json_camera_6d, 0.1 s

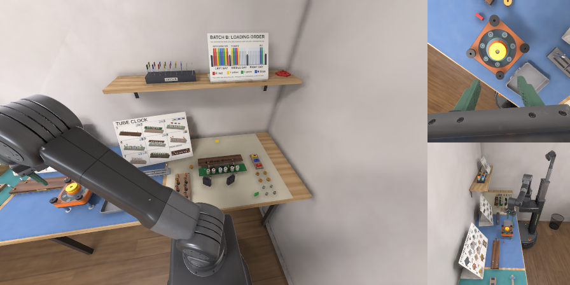R -647 138 584, 0 75 66, 60 -52 60, 62. Base. Head -9 41. Camera 723, 0 -75 -66
{"arm": {"position": [-0.647, 0.138, 0.584], "rotation": [-0.796, -0.400, 0.453, 0.605, -0.522, 0.602], "gripper": 0.062}, "base": [0.000, 0.000, 0.000], "head": [-0.149, 0.722]}

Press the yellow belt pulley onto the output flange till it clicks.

{"arm": {"position": [-0.645, 0.136, 0.581], "rotation": [-0.796, -0.399, 0.455, 0.605, -0.521, 0.602], "gripper": 0.062}, "base": [0.000, 0.000, 0.000], "head": [-0.149, 0.722]}
